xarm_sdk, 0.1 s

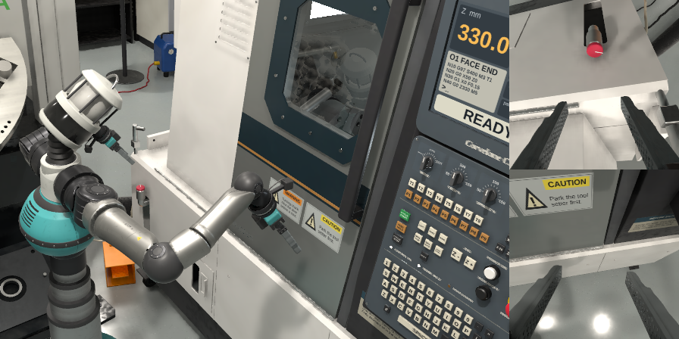R 418 -478 1056, 55 -15 -82, -25 -97 1, 80. L 474 528 798, 62 -8 -78, 12 99 -1, 66. Camera -463 -1318 1965, 57 65 -50, 78 -62 8
right.set_servo_cartesian([417.8, -478.2, 1056.3, 179.5, -34.7, -14.3])
right.set_gripper_position(850)
left.set_servo_cartesian([473.7, 527.8, 797.8, -179.1, 38.5, 173.7])
left.set_gripper_position(701)

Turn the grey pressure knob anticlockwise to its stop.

right.set_servo_cartesian([417.8, -478.2, 1036.3, 179.5, -34.7, -14.3])
left.set_servo_cartesian([473.7, 527.8, 778.8, -179.1, 38.5, 173.7])
